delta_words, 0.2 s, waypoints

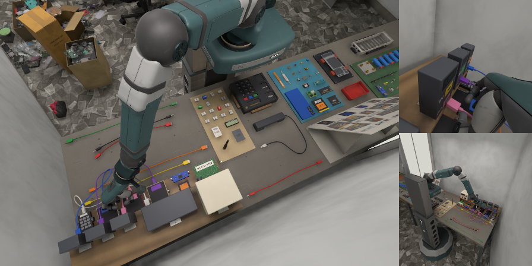R -251 780 32, 15 91 -40, -93 -1 -37, 11, tips 17 29 106, 17 65 108, 7 44 71. Base. Camera 1690, 3 93 38, 100 -3 0

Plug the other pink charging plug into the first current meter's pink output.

R right 0 tipaway 0t500500500i500500500m499500503 B500500500
